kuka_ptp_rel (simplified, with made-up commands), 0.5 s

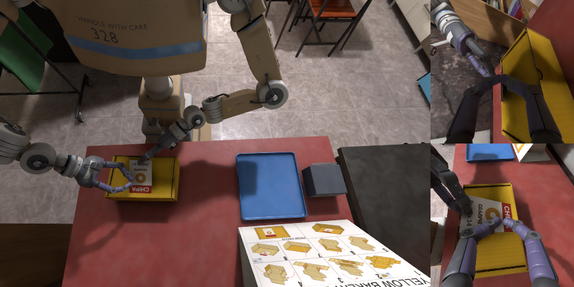R joints 74 28 -94 85 -36 9 151, 446 -29 133, 10 72 -69, 99 -12 1, 2, tips 0 -10 146, 0 9 147. L joints 36 35 -93 112 23 -23 59, 379 2 130, 60 -74 -29, -44 0 -90, 0, tips 0 4 144, 0 -7 145. Torso joints 619. Base. Camera 574 223 800, -37 4 -93, -1 100 5

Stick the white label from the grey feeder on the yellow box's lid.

R: PTP_REL {A1 -2.00, A2 -4.69, A3 -2.80, A4 -5.16, A5 3.67, A6 -0.23, A7 -0.92}
R: GRIP(2.1)
L: PTP_REL {A1 0.90, A2 -0.03, A3 0.44, A4 -1.06, A5 -4.11, A6 -0.84, A7 5.60}
L: GRIP(0.3)
L: SET_thumb({thumb_x 0.0, thumb_y 0.8, thumb_z 1.6})
L: SET_index({index_x 0.0, index_y 1.1, index_z -0.6})
